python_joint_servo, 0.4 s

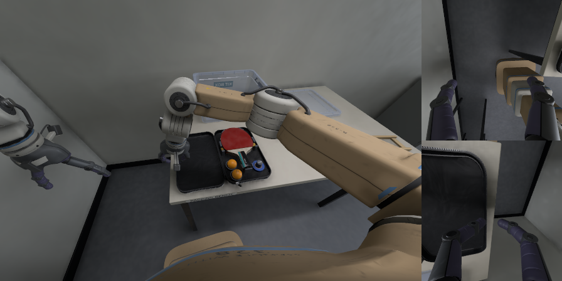R joints 83 -8 -78 69 -83 -22 77, 436 42 861, 22 21 -95, 7 97 23, 22, tips 0 -20 146, 0 19 146. L joints 118 42 -108 109 -84 18 -115, 380 302 946, 0 0 -100, 0 -100 0, 126, tips 0 75 146, 0 -74 147. Torso joints 453. Base. Head -15 48. Camera 102 -18 1320, 65 -17 -74, -26 -97 0
right.servo_j([1.455, -0.132, -1.363, 1.197, -1.445, -0.380, 1.341])
right.gripper.move(0.022)
right.move_thumb(0.000, -0.020, 0.146)
right.move_index(0.000, 0.019, 0.146)
left.servo_j([2.066, 0.730, -1.885, 1.900, -1.464, 0.316, -2.007])
left.gripper.move(0.126)
left.move_thumb(0.000, 0.075, 0.146)
left.move_index(0.000, -0.074, 0.147)
torso.move(0.453)
base.move(0.000, 0.000, 0.000)
head.move(-0.260, 0.836)

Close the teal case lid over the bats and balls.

right.servo_j([1.433, -0.089, -1.492, 1.261, -1.322, -0.365, 1.371])
right.gripper.move(0.021)
right.move_thumb(0.000, -0.019, 0.146)
right.move_index(0.000, 0.019, 0.147)
left.servo_j([2.063, 0.729, -1.886, 1.900, -1.462, 0.313, -2.006])
torso.move(0.454)
